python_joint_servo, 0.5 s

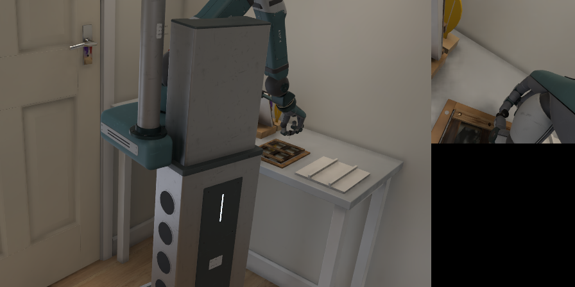R joints 94 36 127 -21 5, 44 -490 48, 5 -3 -100, -14 -99 2, 1, tips 18 34 106, 19 56 108, 6 45 63. Torso joints 606. Base. Camera -997 806 681, 68 -62 -39, -64 -76 9
arm.servo_j([1.640, 0.634, 2.213, -0.373, 0.088])
arm.gripper.move(0.001)
arm.move_thumb(0.018, 0.034, 0.106)
arm.move_index(0.019, 0.056, 0.108)
arm.move_middle(0.006, 0.045, 0.063)
torso.move(0.606)
base.move(0.000, 0.000, 0.000)

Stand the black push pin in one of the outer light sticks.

arm.servo_j([1.645, 0.679, 2.206, -0.423, 0.082])
arm.gripper.move(0.000)
arm.move_thumb(0.017, 0.038, 0.104)
arm.move_index(0.019, 0.051, 0.105)
base.move(0.000, 0.000, -0.001)
